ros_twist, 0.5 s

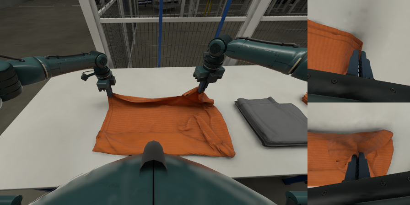R 536 -231 958, 1 1 -100, 21 -98 -1, 3. L 581 237 882, 0 1 -100, 100 3 0, 4. Base. Head 0 48. Camera 108 0 1343, 67 0 -74, 0 -100 0

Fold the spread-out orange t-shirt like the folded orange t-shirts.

right_twist: {linear: {x: -0.005, y: -0.002, z: 0.079}, angular: {x: -0.02, y: 0.00, z: 0.13}}
right_gripper: {position: 0.001}
left_twist: {linear: {x: -0.031, y: 0.006, z: 0.022}, angular: {x: 0.00, y: 0.00, z: 0.00}}
left_gripper: {position: 0.001}
cmd_vel: {linear: {x: 0.000, y: 0.000}, angular: {z: 0.000}}
head: {pan: 0.00, tilt: 0.00}
